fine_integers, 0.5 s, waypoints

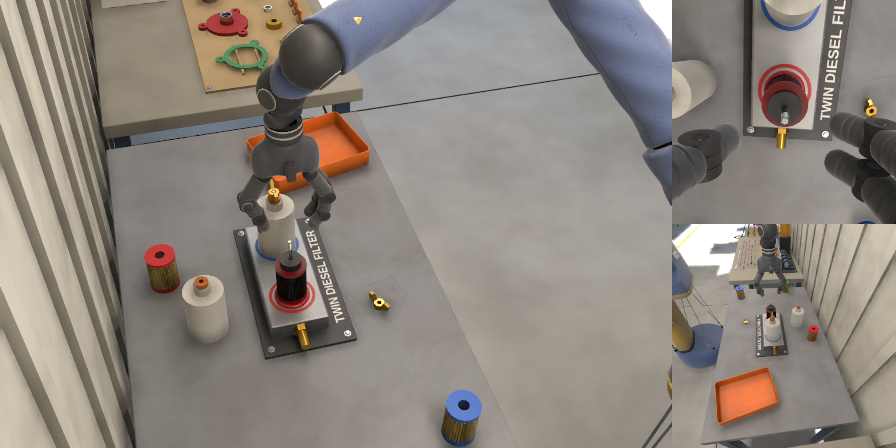R 649 -646 217, 0 0 -100, -98 21 0, 63, tips 0 -43 176, 15 42 178, -15 42 178. Base. Camera 1035 262 1164, -33 -63 -70, -89 46 1
64895,-64631,21698,-19722,24423,8,6260,0,-4303,17615,1517,4204,17766,-1517,4211,17757,0,0,0

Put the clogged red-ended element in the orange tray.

64776,-64509,20526,-19758,24463,113,6403,0,-4399,17620,1517,4289,17771,-1517,4296,17762,-8,-1,-8
